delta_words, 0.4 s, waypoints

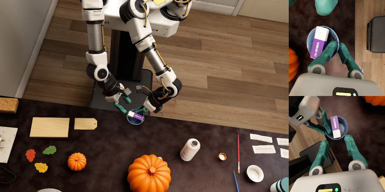R 59 961 580, 57 80 -20, -33 0 -94, 34. L 122 1025 594, -56 82 -12, 31 34 89, 2. Camera 1126, 12 83 55, 99 -14 0

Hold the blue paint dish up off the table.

R right 9 down 15 away 1 cw 2 L right 0 close 2
